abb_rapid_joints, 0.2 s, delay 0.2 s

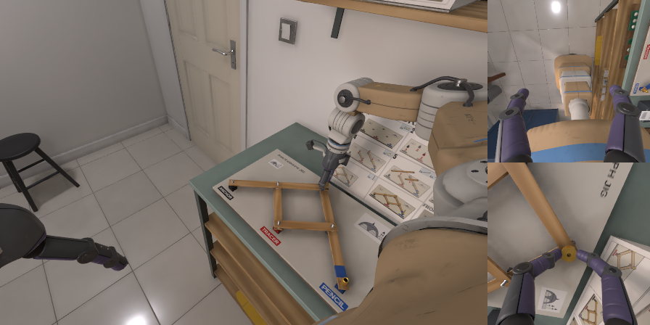R joints 64 73 -78 68 -74 -2 160, 314 -597 66, 0 0 -100, 24 -97 0, 20, tips 0 -18 146, 0 19 146. L joints 128 2 -89 104 -81 37 -74, 283 48 350, -1 0 -100, 0 -100 0, 126, tips 0 75 146, 0 -74 147. Torso joints 580. Base. Head -40 42. Camera 81 -57 636, 57 -48 -67, -64 -77 0
T_ROB_R: MoveAbsJ [63.5,73.0,-77.8,68.2,-74.3,-2.2,160.0], vmax, fine, tool0;
T_ROB_R: g_MoveTo 20.3;
T_ROB_R: Set_thumb [0.0,-18.2,145.5];
T_ROB_R: Set_index [0.0,18.7,146.0];
T_ROB_L: MoveAbsJ [127.6,1.8,-89.4,104.2,-81.3,36.7,-74.4], vmax, fine, tool0;
T_ROB_L: g_MoveTo 126.1;
T_ROB_L: Set_thumb [0.0,74.5,146.0];
T_ROB_L: Set_index [0.0,-74.0,146.6];
Set_torso [580.2];
Set_base [0.0,0.0,0.0];
Set_head [-40.1,42.1];

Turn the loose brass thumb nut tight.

T_ROB_R: MoveAbsJ [63.4,73.0,-77.9,68.2,-74.2,-2.2,159.9], vmax, fine, tool0;
T_ROB_R: g_MoveTo 29.4;
T_ROB_R: Set_thumb [0.0,-22.3,145.7];
T_ROB_R: Set_index [0.0,22.5,146.2];
Set_head [-40.0,42.1];
